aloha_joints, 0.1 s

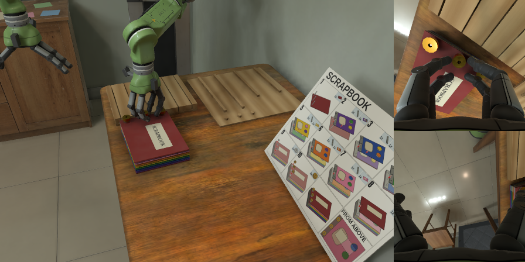R joints 12 0 84 20 46 -128 -61, 549 -300 197, 0 0 -100, -7 100 0, 126, tips 18 -100 127, 18 103 129, -18 101 129, -18 -103 128. L joints -19 11 61 12 31 -101 12, 557 35 65, 0 -1 -100, -80 61 0, 29, tips 18 22 147, 18 -23 147, -18 -18 146, -18 19 146. Torso joints 734. Base. Camera 1448 226 654, -81 -3 -59, -4 100 0
[-0.326, 0.185, 1.073, 0.203, 0.548, -1.756, 0.217, 0.23, 0.018, 0.022, 0.147, 0.018, -0.023, 0.147, -0.018, -0.018, 0.146, -0.018, 0.019, 0.146, 0.214, -0.005, 1.459, 0.341, 0.802, -2.241, -1.057, 1.00, 0.018, -0.100, 0.127, 0.018, 0.103, 0.129, -0.018, 0.101, 0.129, -0.018, -0.103, 0.128, 0.734, 0.000, 0.000, 0.000]

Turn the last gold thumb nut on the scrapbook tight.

[-0.345, 0.162, 1.090, 0.218, 0.553, -1.768, 0.241, 0.23, 0.018, 0.022, 0.147, 0.018, -0.022, 0.147, -0.018, -0.021, 0.147, -0.018, 0.021, 0.146, 0.214, -0.005, 1.468, 0.332, 0.803, -2.243, -1.056, 1.00, 0.018, -0.101, 0.127, 0.018, 0.103, 0.129, -0.018, 0.102, 0.129, -0.018, -0.102, 0.128, 0.732, 0.000, 0.000, 0.000]
